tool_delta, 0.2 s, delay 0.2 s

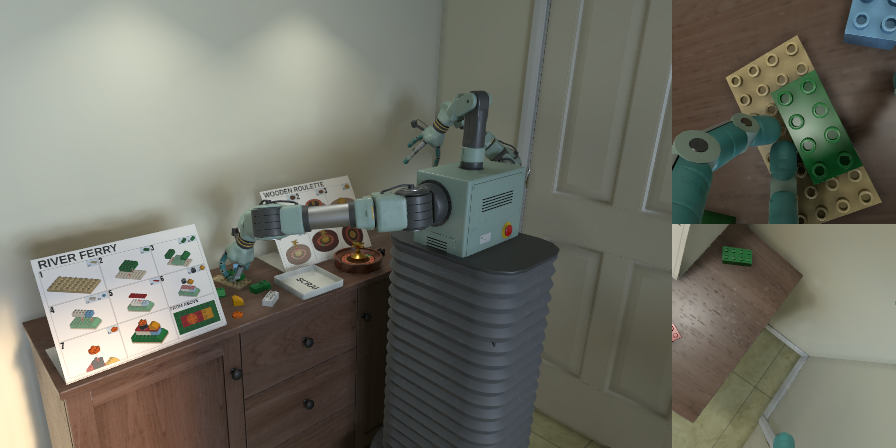R 325 384 1998, -45 82 36, 62 0 78, 142, tips 0 -82 147, 71 41 147, -71 41 147. L -351 700 1561, -41 87 28, 55 -1 83, 52, tips 0 80 147, 10 -5 147, -9 -5 146. Base. Camera 728, 0 32 95, 100 -1 0

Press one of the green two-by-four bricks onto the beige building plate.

R501499501m500500500 L494494459499499504507t500502500i500499501m491502504 B500500500
